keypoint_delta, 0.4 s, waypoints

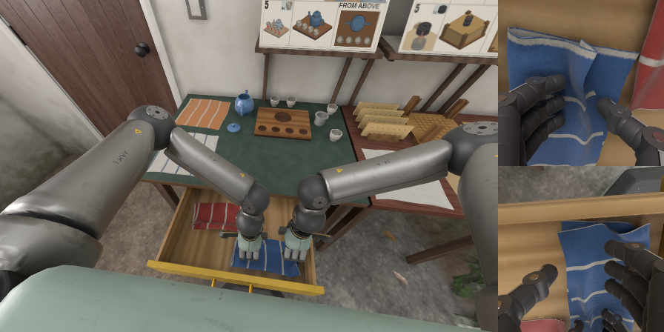R 145 654 177, 0 100 0, -12 0 -99, 48, tips 0 -34 145, 23 32 146, 0 32 147, -23 32 147. L 3 696 184, 0 100 0, 9 0 100, 32, tips 0 25 145, 23 -24 146, 0 -24 147, -23 -23 146. Base. Camera 1375, 0 78 62, 100 0 0

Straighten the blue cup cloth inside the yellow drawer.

R500500500500500504499500495t500499500i500500500m500500500r500500500 L500500500498500484501500516t500492500i500508500m500510499r500508500 B500500500
